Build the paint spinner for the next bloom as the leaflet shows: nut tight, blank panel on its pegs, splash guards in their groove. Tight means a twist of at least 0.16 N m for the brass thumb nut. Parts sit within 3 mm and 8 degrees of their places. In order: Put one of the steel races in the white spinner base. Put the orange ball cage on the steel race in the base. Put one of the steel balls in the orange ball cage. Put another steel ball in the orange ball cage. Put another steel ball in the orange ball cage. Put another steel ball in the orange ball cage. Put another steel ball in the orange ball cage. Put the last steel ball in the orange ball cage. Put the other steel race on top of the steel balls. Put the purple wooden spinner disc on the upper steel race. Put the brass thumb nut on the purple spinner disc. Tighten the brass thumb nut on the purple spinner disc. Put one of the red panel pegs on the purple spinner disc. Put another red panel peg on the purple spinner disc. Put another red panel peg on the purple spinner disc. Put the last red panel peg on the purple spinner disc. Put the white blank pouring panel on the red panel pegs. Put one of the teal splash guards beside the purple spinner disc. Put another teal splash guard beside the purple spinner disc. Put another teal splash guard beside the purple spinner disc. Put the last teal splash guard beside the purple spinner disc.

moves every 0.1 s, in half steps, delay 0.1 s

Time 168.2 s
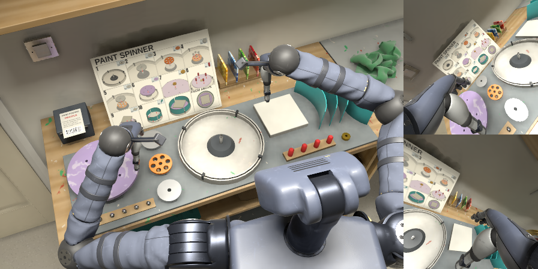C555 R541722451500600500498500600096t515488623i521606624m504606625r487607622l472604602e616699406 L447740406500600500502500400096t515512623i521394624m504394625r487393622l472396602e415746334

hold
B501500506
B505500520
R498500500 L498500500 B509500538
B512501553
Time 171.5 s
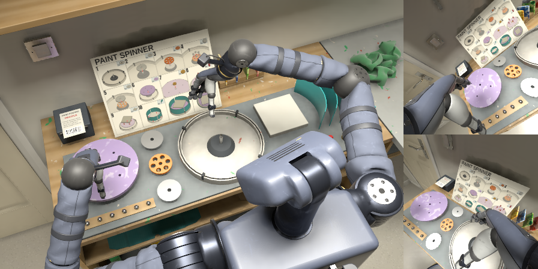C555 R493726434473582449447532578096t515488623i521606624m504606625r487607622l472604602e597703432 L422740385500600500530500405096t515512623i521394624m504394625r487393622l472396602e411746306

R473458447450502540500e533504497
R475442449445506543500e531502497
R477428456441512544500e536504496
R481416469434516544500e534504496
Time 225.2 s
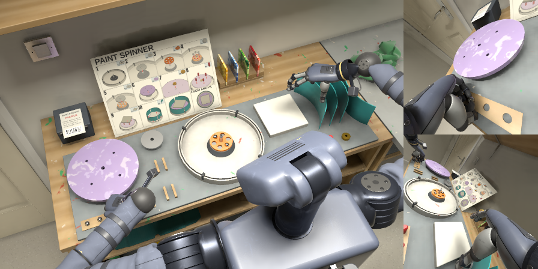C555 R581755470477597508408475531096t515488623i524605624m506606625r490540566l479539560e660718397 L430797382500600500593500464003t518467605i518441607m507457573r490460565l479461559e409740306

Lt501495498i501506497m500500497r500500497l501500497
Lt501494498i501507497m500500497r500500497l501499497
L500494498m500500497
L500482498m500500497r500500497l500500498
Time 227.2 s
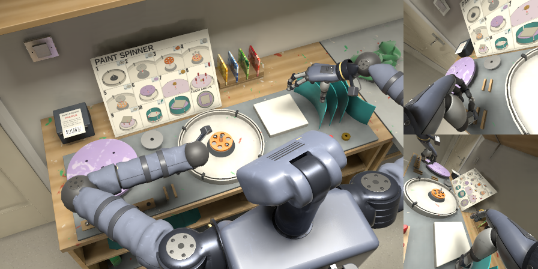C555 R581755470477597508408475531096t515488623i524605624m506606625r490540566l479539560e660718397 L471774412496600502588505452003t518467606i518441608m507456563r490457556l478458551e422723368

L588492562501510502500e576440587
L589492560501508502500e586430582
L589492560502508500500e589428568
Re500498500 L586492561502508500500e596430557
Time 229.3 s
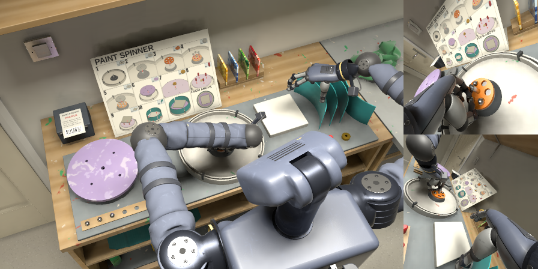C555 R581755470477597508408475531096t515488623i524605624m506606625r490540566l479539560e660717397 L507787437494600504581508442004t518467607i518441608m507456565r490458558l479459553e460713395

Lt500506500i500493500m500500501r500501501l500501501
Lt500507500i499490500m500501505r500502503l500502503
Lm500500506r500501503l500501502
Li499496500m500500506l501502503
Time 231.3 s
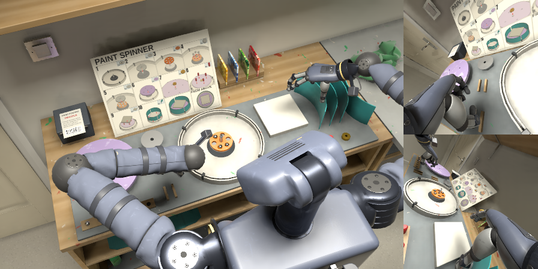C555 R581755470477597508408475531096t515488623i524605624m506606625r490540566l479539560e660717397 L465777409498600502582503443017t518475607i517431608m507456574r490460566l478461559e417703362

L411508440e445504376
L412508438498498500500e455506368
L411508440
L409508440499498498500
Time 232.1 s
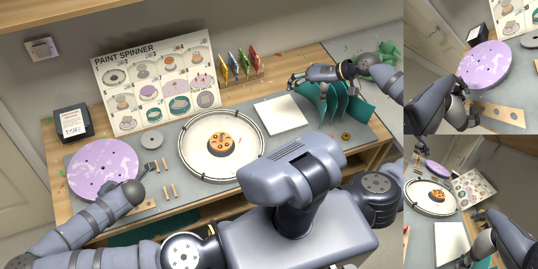C555 R580755470477597508408475531096t515488623i524605624m506606625r490540566l479539560e660717397 L427781383500600500584500445017t518475607i517431608m507456574r490460566l478461559e403711305

L476548486
L493540494
L498524500
L500512502
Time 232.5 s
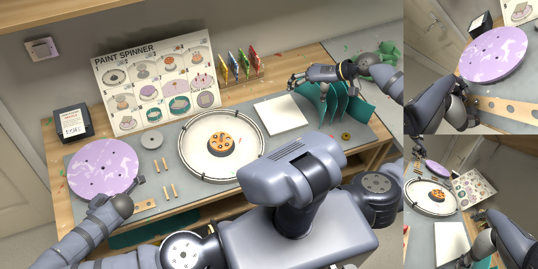C555 R581755470477597508408475531096t515488623i524605624m506606625r490540566l479539560e660717397 L420791379500600500584500445017t518475607i517431608m507456574r490460566l478461559e404713299

hold
L500502498
hold
hold
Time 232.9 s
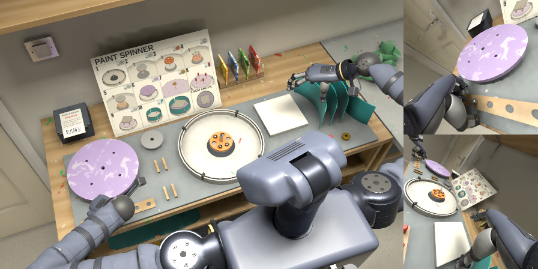C555 R581755470477597508408475531096t515488623i524605624m506606625r490540566l479539560e660717397 L420792379500600500584500446017t518475607i517431608m507456574r490460566l478461559e404713299

hold
L500510500t500495500i500505500
L500522500
L500522500i500505500
L500516500t500498500i501505500
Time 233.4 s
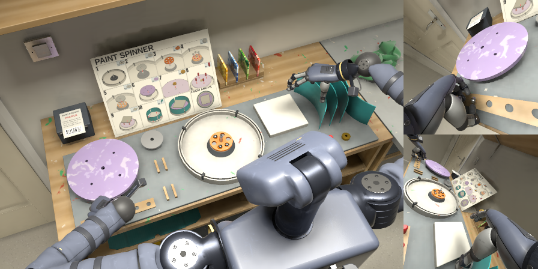C555 R581755470477597508408475531096t515488623i524605624m506606625r490540566l479539560e660717397 L420795378500600500584500446011t518471607i517435608m507456574r490460566l478461559e404713301

L500508502t500499500i501505500
Lt500498500i501505500e502506500
Lt500497500i500505500
Lt500496500i500503500
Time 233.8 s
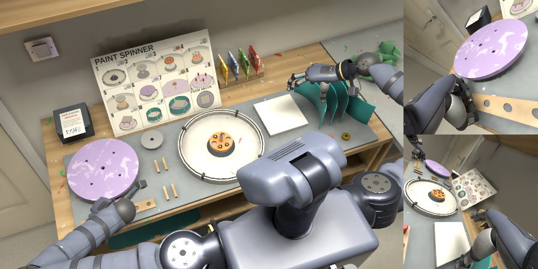C555 R581756470477597508408475531096t515488623i524605624m506606625r490540566l479539560e660718397 L420797379500600500584500446006t518469607i518440608m507456574r490460566l478461559e404714302

Lt500496500i500500499
Lt500500499i500502499
Lt500498497i501505497m500500498r500499498l501499499
Lt501495496i502508496m500500497r500500497l501499497
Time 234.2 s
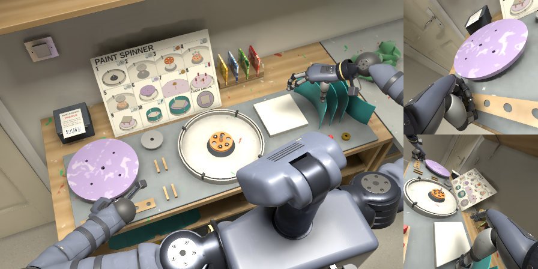C555 R581755470477597508408475531096t515488623i524605624m506606625r490540566l479539560e660718397 L420797379500600500584500446004t517467607i518440608m507456574r490460566l478461559e404714302

Lm500500497
Lt501494498i501508497m500500497r500500497
L500498500m500500497r500500497l500500498
L500486500m500500497l500500498
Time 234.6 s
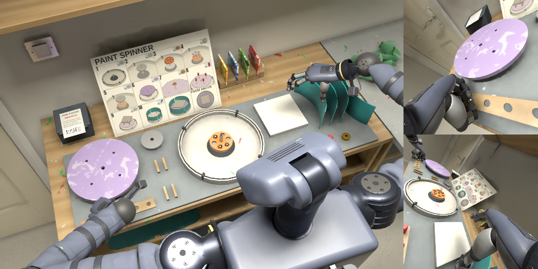C555 R581755470477597508408475531096t515488623i524605624m506606625r490540566l479539560e660718397 L420797379500600500584500446003t518467606i519442608m507456570r490460562l479460556e404714302

L500468498t500494497m500500497r500500497l500499498
L502440500
L505422503m500500497r500500497l500499498
L521422517497502503500
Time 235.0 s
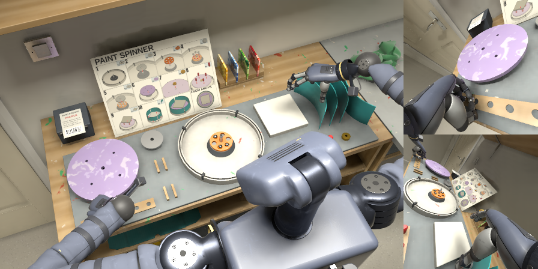C555 R581755470477597508408475531096t515488623i524605624m506606625r490540566l479539560e660718397 L420787379500600500584500446003t518467607i518442608m507456567r491460559l479460554e405713296

L540436532495504505500m500500497r499499498l500499498
L564460552492508508500
L581480566491508510500
L590490572491510510500m500499498r500499499e506488670
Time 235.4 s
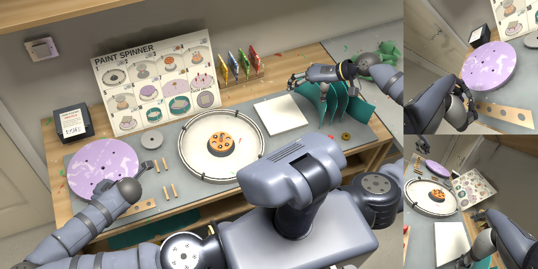C555 R581755469477597508408475531096t515488623i524605624m506606625r490540566l479539560e660718397 L428776385496600497582501443003t518467607i518442608m507456564r490459557l478459552e403711308

L592494573491510512500e523496667
L590496570491510512500e544492664
L590494570491508512500
L590492570491508510500r500498499l500500499
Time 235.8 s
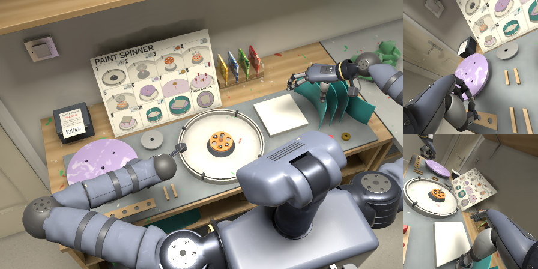C555 R580755470477597508408475531096t515488623i524605624m506606625r490540566l479539560e660717397 L449775402486599491577505437004t518467607i518442608m507455562r490458557l478458552e411708352

L590494570491510510500e578488623
L590494570493510513500e587486613
L590494570495510513500e594490600
L590494570493510511500e597494586
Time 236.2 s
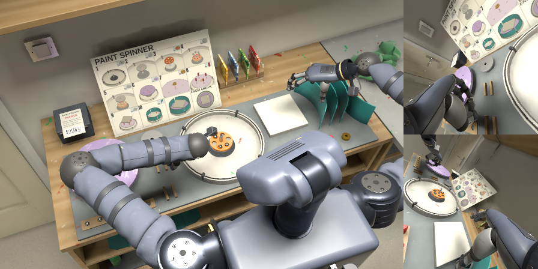C555 R581755470477597508408476531096t515488623i524605624m506606625r490540566l479539560e660718397 L468773417477596486572508431004t518467607i518442608m507455562r490457556l478458551e429706377

L589492570493510511500
L589494568495508513500
L589496568495508513500
L590494570495510513500e610500546
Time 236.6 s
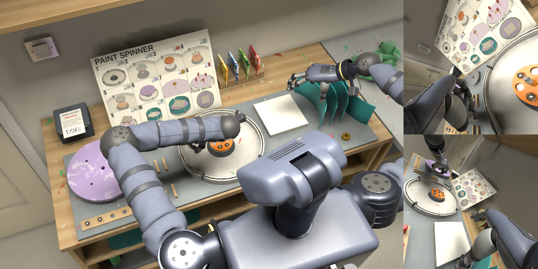C555 R581755470477597508408475531096t515488623i524605624m506606625r490540566l479539560e660717397 L487772432467593483567510427004t518467607i518442608m507455562r490457556l478458551e452707392

L589496568495510511500
L578504561497508512500e602526528
Re500492500 L566514552498506510500e584550517
L543538535499506506500e560566508
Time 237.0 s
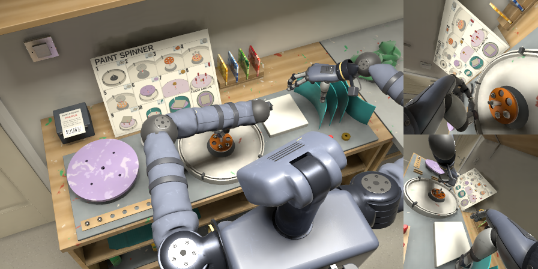C555 R581755470477597508408475531096t515488623i524605624m506606625r490540566l479539560e660717397 L503771445458589481562513423004t518467607i518442608m507455562r490457556l478458551e470709398

L520558519e529574499
L504562507e512568494
L500554502e508558494
L498536500502500500500e502542492
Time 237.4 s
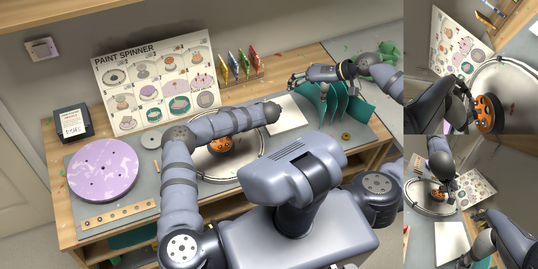C555 R581755470477597508408475531096t515488623i524605624m506606625r490540566l479539560e660717397 L509781450456587481560513421004t518467607i518442608m507455562r490457556l478458551e479723398

Re500508500 L498522500e501528494
Le500514498
hold
hold
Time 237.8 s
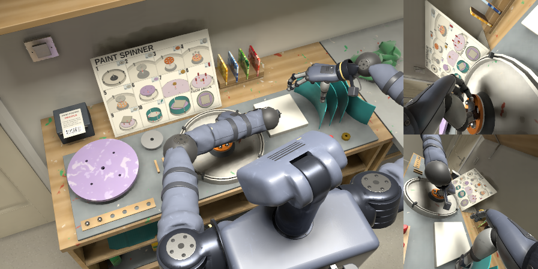C555 R581755470477597508408475531096t515488623i524605624m506606625r490540566l479539560e660718397 L509787450455588481560514421003t517467606i518442609m507455562r490457556l478458551e479729397

hold
Lt500496498i501506497
Lt500499499i500502499e499510498
L498500500t500501500i500499500
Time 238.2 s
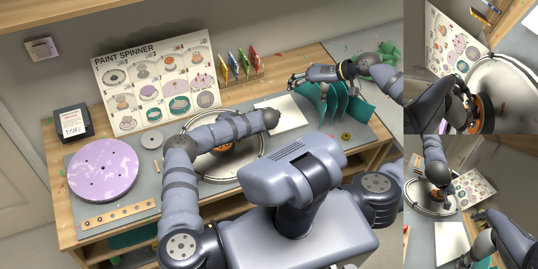C555 R581755470477597508408475531096t515488623i524605624m506606625r490540566l479539560e660718397 L509787450455588481560514421003t517467606i518442609m507455562r490457556l478458551e479729397

Lt500503501i500498500e497516495
Lt500504500i500497499
L500500498t500505501i500496499
Lt500509499i499490499m500501505r500502504l500501504
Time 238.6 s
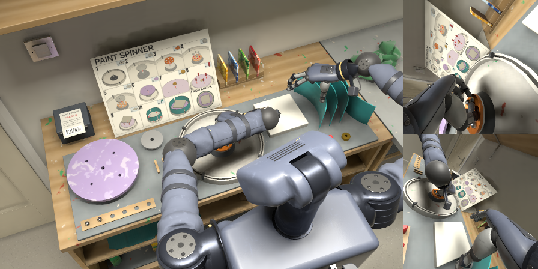C555 R581755470477597508408475531096t515488623i524605624m506606625r490540566l479539560e660718397 L509787450456588481560514421007t517469606i518439608m507455562r490457556l478458551e479732396

Lt500510500i499492500m500502507r500501503l500501503
Lt500510501m500502508r500502507l501502506
L500498500t500501501m499500506r500501504l501501503
L500488500500500498500t500497500m499499505r500500504
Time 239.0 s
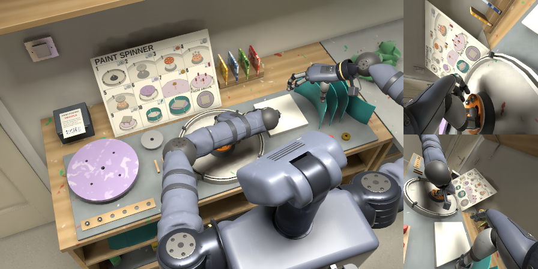C555 R581755470477597508408475531096t515488623i524605624m506606625r490540566l479539560e660718397 L509786450455588481560514421021t517480607i517430608m507457571r490459562l478461556e479732396

L498476500501502494500t500495500r500500502l500500502
L493458496505502489500m500500502r500500502
L486446491506502485500t500499500r500500502
L467450476506502483500r500500502l500500502e427460495
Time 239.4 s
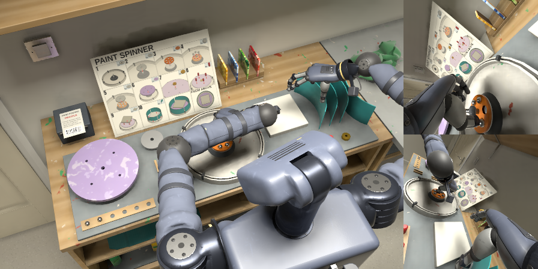C555 R581755470477597508408475531096t515488623i524605624m506606625r490540566l479539560e660718397 L509780449460590484560512421017t517475607i517430608m506456574r490459564l478461558e475730396

L445466461506502485500r500501501e405452486
L426486446505502489500r500501501e393444475
L416500437502502490500e391444464
L411506434502500490500l501500500e392462452
